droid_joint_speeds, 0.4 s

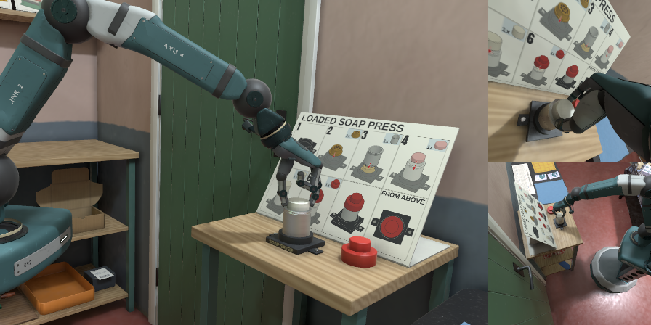R joints -12 22 96 25 0, 648 142 97, 0 0 -100, 98 21 0, 27, tips 15 17 124, 15 73 125, 7 45 62. Torso joints 471. Camera 583 -729 324, -6 98 -17, 100 7 5

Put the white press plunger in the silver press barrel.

[0.00, 0.01, 0.01, -0.02, 0.00, 0.70, -0.002, -0.040, 0.005, -0.004, 0.038, 0.006, 0.000, 0.000, 0.000, 0.000]
